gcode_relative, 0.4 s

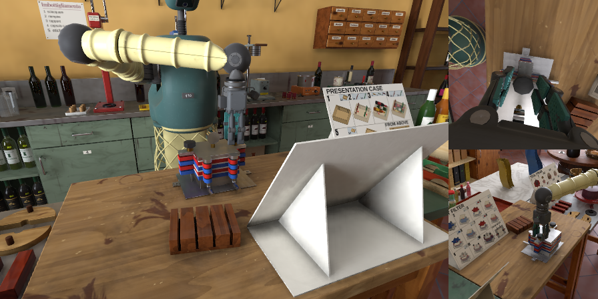R 742 88 141, -1 -1 -100, 100 -3 -1, 46. Base. Camera 1468 -117 388, -91 22 -36, 23 97 0

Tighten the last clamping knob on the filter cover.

G91 G1 X0.0 Y1.4 Z-1.3 A0.0 B0.0 C1.5 S6.5
